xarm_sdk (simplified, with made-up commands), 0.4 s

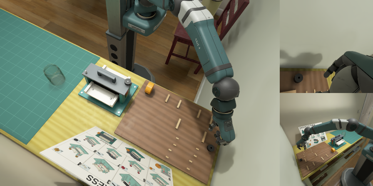R 639 -513 172, 0 0 -100, 73 -68 0, 23, tips 15 20 124, 15 74 125, 6 44 74. Base. Camera 380 -801 790, -14 44 -89, 88 46 9
arm.set_servo_cartesian([639.0, -512.6, 172.4, 179.8, -0.1, 47.2])
arm.set_gripper_position(206)
arm.move_thumb(14.8, 20.3, 124.1)
arm.move_index(15.3, 73.5, 125.1)
arm.move_middle(6.0, 43.6, 74.2)
base.move(0.0, 0.0, 0.0)

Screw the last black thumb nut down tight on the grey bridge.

arm.set_servo_cartesian([638.8, -512.5, 172.7, 179.7, -0.2, 47.2])
arm.set_gripper_position(208)
arm.move_thumb(14.9, 20.2, 124.1)
arm.move_index(14.9, 73.8, 125.0)
arm.move_middle(5.7, 43.8, 74.2)
base.move(37.8, 0.0, 0.0)
